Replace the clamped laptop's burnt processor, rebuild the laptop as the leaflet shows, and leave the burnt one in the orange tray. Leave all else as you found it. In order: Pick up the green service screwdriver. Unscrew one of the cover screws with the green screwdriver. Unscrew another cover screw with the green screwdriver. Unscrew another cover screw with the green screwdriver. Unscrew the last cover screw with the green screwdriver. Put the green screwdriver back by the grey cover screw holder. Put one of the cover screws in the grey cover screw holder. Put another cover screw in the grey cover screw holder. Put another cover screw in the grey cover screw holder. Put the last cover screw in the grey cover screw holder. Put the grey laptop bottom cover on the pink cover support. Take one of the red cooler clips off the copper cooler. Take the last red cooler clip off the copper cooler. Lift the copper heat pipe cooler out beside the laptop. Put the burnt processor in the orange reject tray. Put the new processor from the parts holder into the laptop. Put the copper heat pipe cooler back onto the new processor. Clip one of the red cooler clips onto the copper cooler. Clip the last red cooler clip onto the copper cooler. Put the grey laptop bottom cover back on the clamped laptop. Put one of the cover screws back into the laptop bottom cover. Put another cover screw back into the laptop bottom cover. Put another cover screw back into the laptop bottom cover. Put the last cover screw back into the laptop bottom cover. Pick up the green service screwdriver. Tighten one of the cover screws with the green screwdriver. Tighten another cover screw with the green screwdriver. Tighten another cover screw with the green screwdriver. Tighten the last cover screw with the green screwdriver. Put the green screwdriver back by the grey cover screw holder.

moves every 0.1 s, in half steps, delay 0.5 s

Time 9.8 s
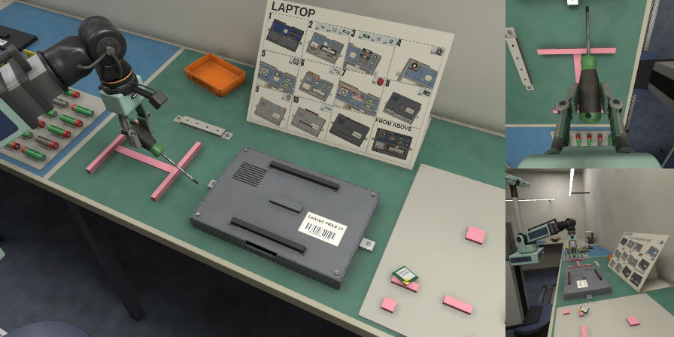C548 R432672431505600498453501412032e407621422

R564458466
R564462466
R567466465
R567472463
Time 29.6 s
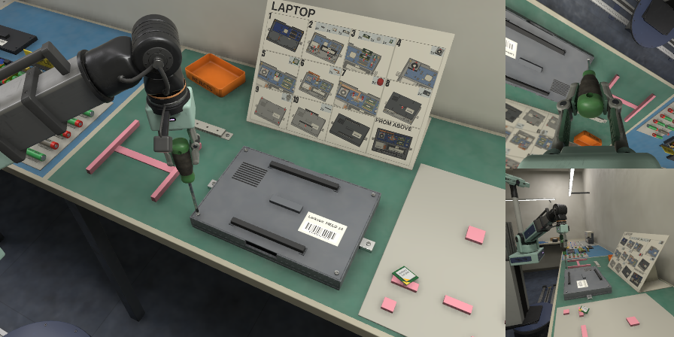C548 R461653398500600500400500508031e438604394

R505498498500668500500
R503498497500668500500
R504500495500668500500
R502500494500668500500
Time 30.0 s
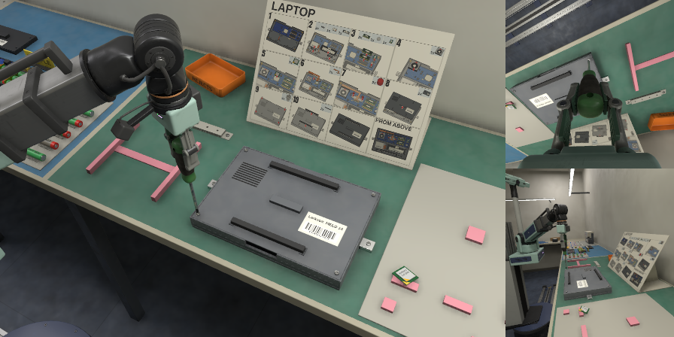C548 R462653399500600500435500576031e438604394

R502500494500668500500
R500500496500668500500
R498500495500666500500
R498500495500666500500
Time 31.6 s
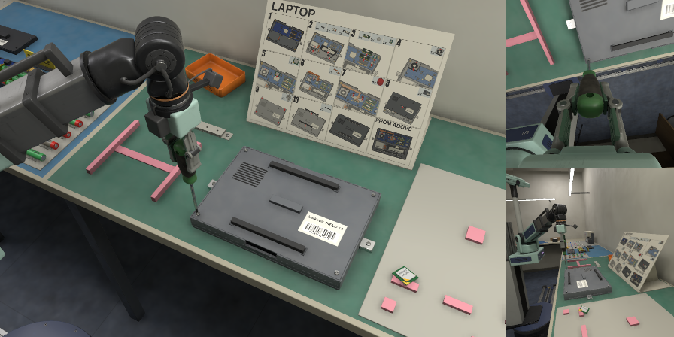C548 R462653397500600500577500436031e439604393

R503504503500364500500
R503502503500344500500
R502502505500336500500
R502502505500334500500
R502502505500332500500
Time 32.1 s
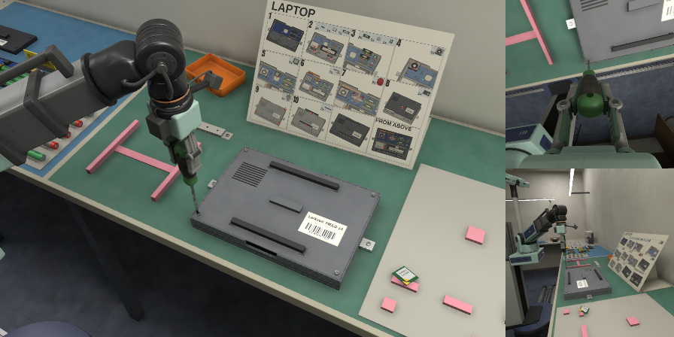C548 R462654397500600500580500440031e439605393

R500502504500332500500
R498502504500332500500
R498502506500332500500
R496502505500332500500
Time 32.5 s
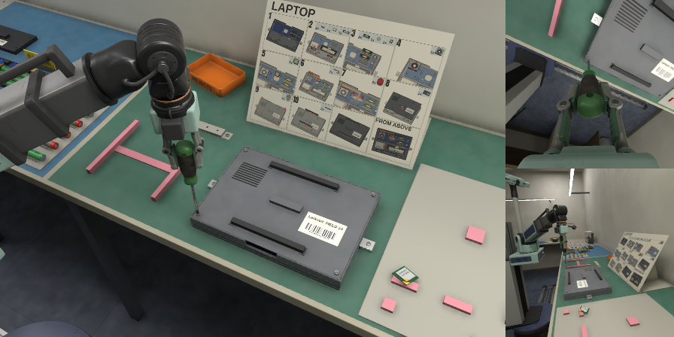C548 R462654397500600500599500512031e439605393

R497502503500330500500
R495502502500330500500
R496502500500332500500
R496502500500332500500
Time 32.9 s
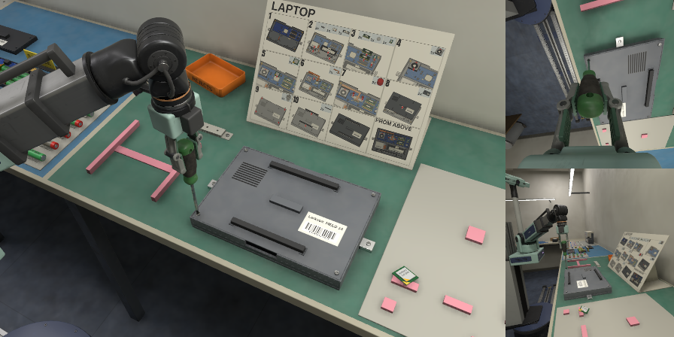C548 R462654398500600500554500584031e439605394

R496502498500332500500
R496502498500332500500
R497502497500332500500
R497502497500332500500
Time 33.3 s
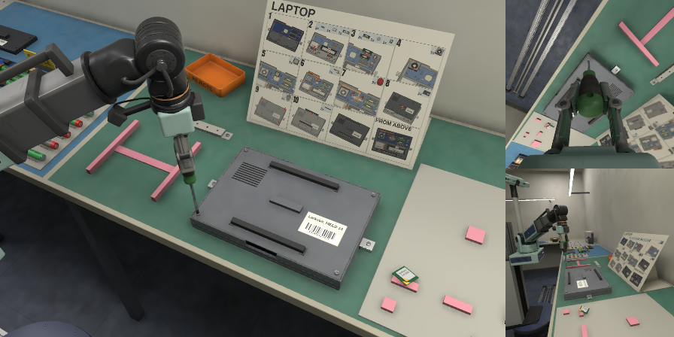C548 R462654399500600500478500598031e438605394

R498502495500330500500
R498502495500330500500
R500502494500340500500
R500496496500382500500
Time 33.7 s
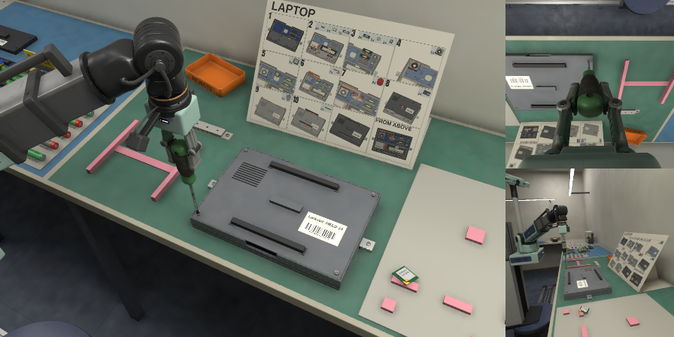C548 R461654399500600500406500534031e438605394

R501490498500438500500
R500490500500518500500
R499492502500586500500
R500496504500634500500
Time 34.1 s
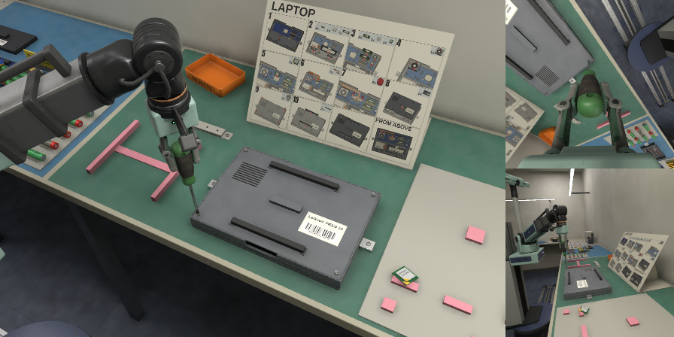C548 R461654398500600500415500448031e438605393

R500498504500656500500
R502498505500664500500
R502500505500666500500
R502500505500666500500
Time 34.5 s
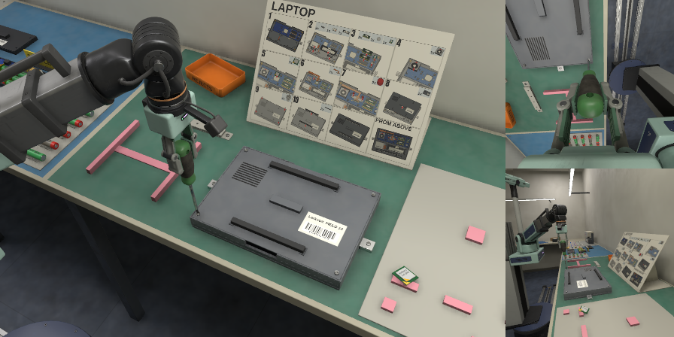C548 R461653397500600500446500416031e438605393

R503500503500666500500
R504500502500668500500
R506500500500668500500
R506500500500668500500
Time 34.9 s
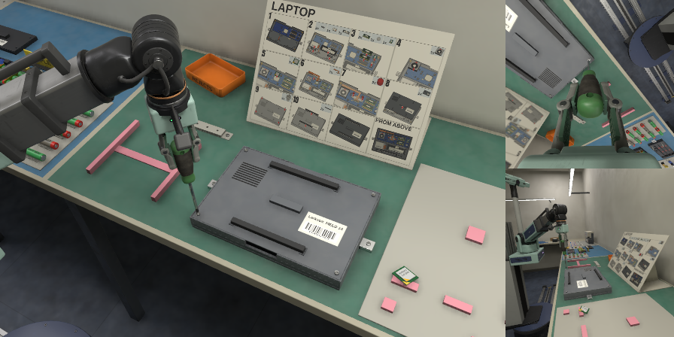C548 R461653398500600500407500464031e438604394

R504498500500668500500
R505498498500668500500
R503498497500668500500
R504500495500668500500
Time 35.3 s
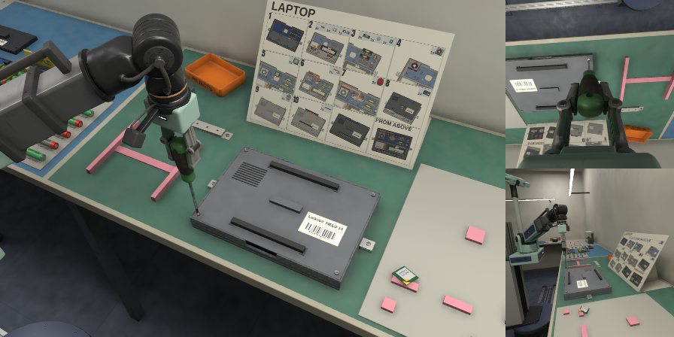C548 R461653399500600500419500559031e438604394

R502500494500668500500
R500500494500668500500
R500500496500668500500
R498500495500666500500
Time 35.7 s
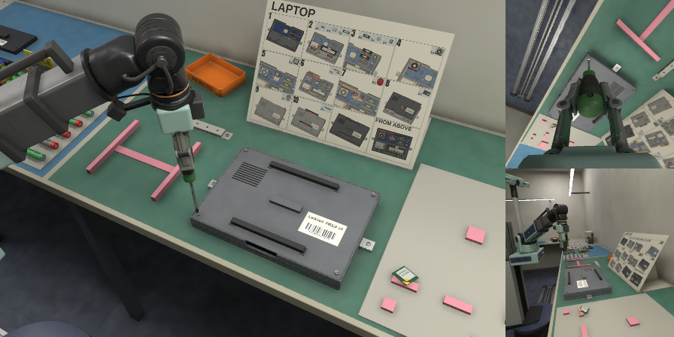C548 R462653399500600500496500600031e439604394

R498500495500666500500
R497500497500668500500
R497500497500660500500
R496506498500618500500
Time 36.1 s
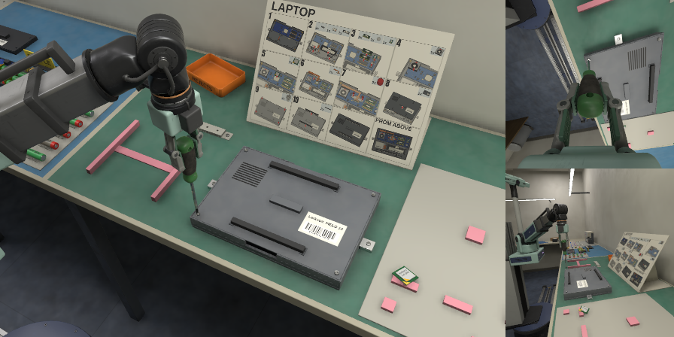C548 R463653398500600500576500565031e439604394

R498510499500562500500
R500510500500482500500
R504506502500414500500
R503504503500366500500
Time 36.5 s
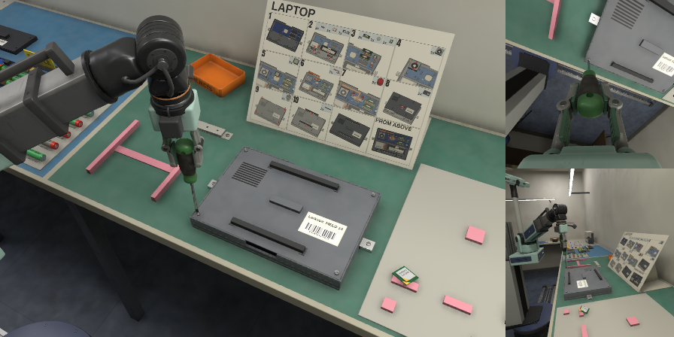C548 R462653397500600500598500482031e439604393

R503502503500344500500
R502502505500336500500
R502502505500334500500
R500502504500332500500
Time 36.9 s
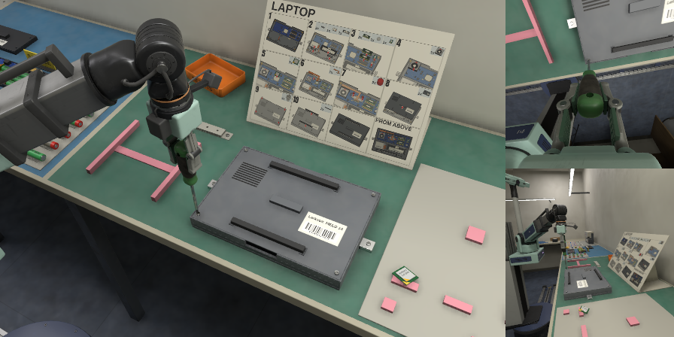C548 R462654397500600500579500439031e439605393

R500502504500332500500
R498502504500332500500
R498502506500332500500
R496502505500332500500
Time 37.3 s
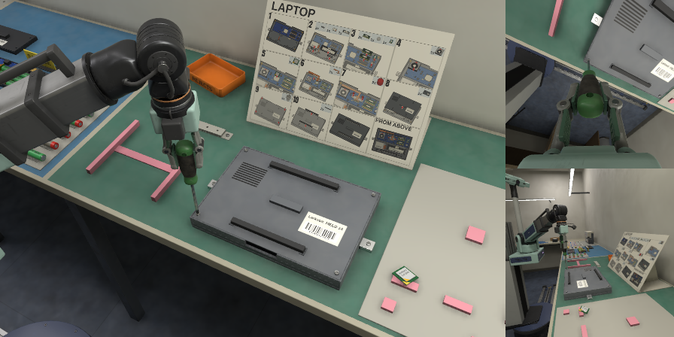C548 R462654397500600500599500512031e439605393

R497502503500332500500
R495502502500332500500
R496502500500332500500
R496502500500332500500
